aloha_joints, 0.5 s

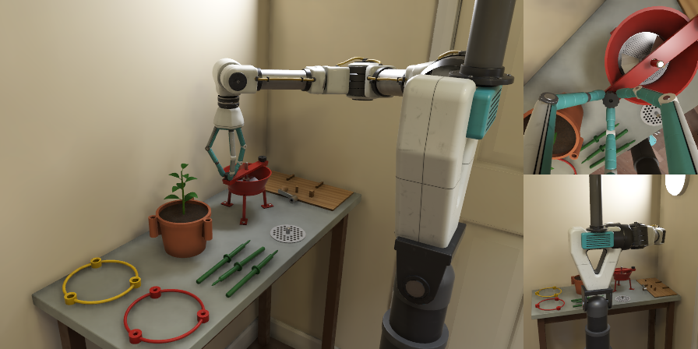R joints 78 44 -79 95 80 -93 -148, 623 -243 977, 0 0 -100, -95 -32 0, 21, tips 0 -16 198, 15 8 198, -15 9 199. Torso joints 429. Base. Camera -114 751 1488, 49 -78 -38, -84 -54 2
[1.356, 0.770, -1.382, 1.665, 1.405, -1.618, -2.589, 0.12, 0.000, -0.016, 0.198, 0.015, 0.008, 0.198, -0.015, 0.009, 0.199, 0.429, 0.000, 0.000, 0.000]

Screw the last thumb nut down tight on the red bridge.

[1.315, 0.762, -1.324, 1.664, 1.375, -1.652, -1.314, 0.04, 0.000, -0.002, 0.192, -0.008, -0.002, 0.189, 0.008, -0.005, 0.189, 0.430, 0.000, 0.000, 0.000]
